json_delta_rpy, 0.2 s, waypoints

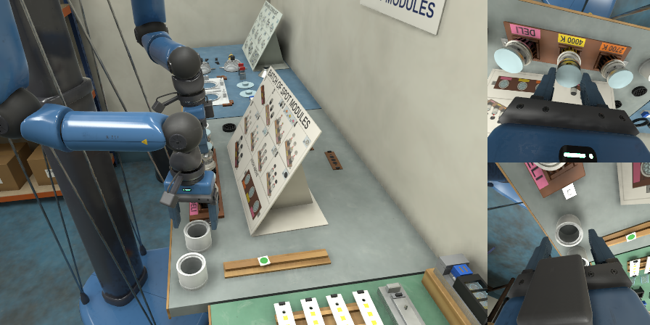R 334 -141 74, 0 0 -100, 96 27 -1, 74. L 243 87 128, 7 4 -100, -47 88 0, 48. Base. Camera 654 -628 605, -31 77 -56, 93 35 -4

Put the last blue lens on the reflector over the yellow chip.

{"right": {"position": {"x": 0.1, "y": 0.0, "z": 0.0}}, "left": {"position": {"x": 0.2, "y": 0.0, "z": -4.2}, "rotation": {"roll": 0.1, "pitch": 0.5, "yaw": 0.0}, "grip": 0.47}, "base": {"forward": 0.1, "left": -0.1, "turn_left": 0.0}}
